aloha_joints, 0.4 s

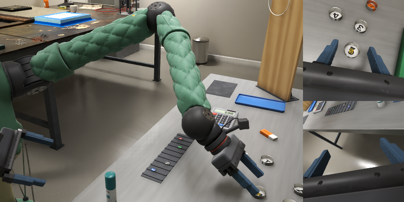R joints 43 21 -38 144 -130 85 46, 523 71 74, 41 78 -47, 71 -59 -37, 110. L joints -50 131 37 103 -129 48 91, 927 441 39, 75 25 -61, 31 -95 0, 65. Torso joints 399. Camera 1156 -171 540, -64 64 -42, 70 71 1
[-0.870, 2.284, 0.637, 1.795, -2.257, 0.846, 1.592, 0.59, 0.743, 0.364, -0.657, 2.521, -2.270, 1.482, 0.807, 1.00, 0.399]

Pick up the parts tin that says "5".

[-0.912, 2.296, 0.639, 1.772, -2.298, 0.838, 1.624, 0.59, 0.743, 0.364, -0.657, 2.522, -2.270, 1.482, 0.807, 1.00, 0.399]
